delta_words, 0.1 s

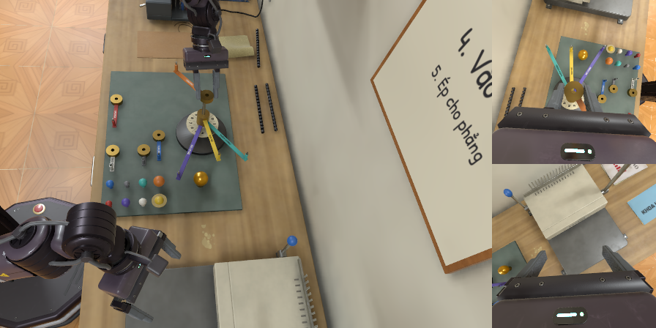R -46 703 141, 45 88 -16, -32 -1 -95, 110. L 16 756 656, 12 86 -49, -97 0 -24, 37. Base. Camera 984, 14 85 50, 99 -16 0

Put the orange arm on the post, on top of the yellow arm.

R right 0 L left 4 away 15 cw 3 close 13 B500500500
